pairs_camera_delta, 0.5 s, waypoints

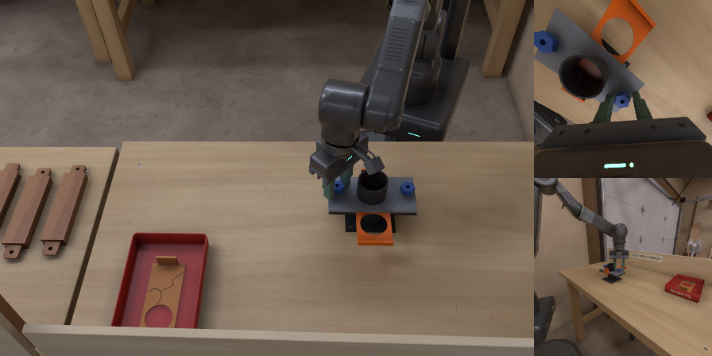R 138 18 1118, 6 63 78, -74 55 -39, 35. Base. Camera 972, -6 -63 -78

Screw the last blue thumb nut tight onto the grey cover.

position x=+0 y=+0 z=+0 rotation rx=-3.7 ry=-40.8 rz=-50.4 | base forward=+0 left=+0 turn_left=+0.0
